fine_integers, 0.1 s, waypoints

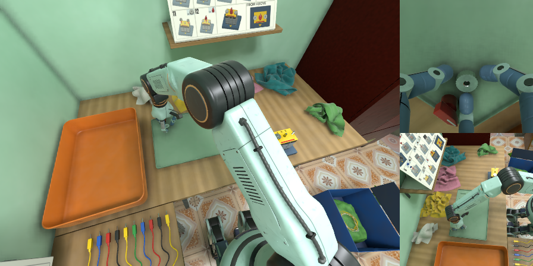R 531 272 21, -1 0 -100, -35 94 0, 35, tips 0 -26 147, 22 13 146, -22 13 146. Base. Camera 47 197 633, 55 -10 -83, -18 -98 0
53055,27221,2119,5577,-30818,-36,3547,0,-2606,14665,2214,1308,14645,-2201,1274,14637,0,0,0

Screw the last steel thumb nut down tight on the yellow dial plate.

53047,27225,2123,5573,-30818,-37,2603,0,-2106,14665,1814,1008,14645,-1801,1074,14637,4,31,0
